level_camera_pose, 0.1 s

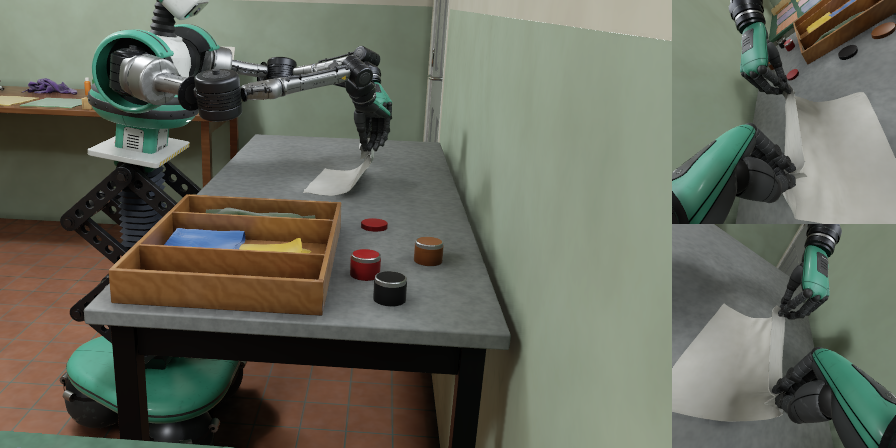R 86 352 1696, 1 100 0, 43 -1 90, 0, tips 14 44 123, 23 54 127, 4 47 124, -13 47 122, -28 49 109. L 104 352 1884, 0 100 -1, -25 1 97, 0, tips 14 -37 125, 22 -51 126, 3 -51 126, -12 -47 122, -27 -49 109. Base. Camera 1325, 1 32 95, 100 -3 0
R521588674501600500543499590000t500500500i500500500m500500500r500500500l500500500 L526588721500600499475501597000t500500500i500500500m500500500r500500500l500500500 B500500500

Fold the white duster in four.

R521591675501600499545500589000t505528485i496476489m501495497 L526590723500600499477501597000t504464483i497522490m502511494
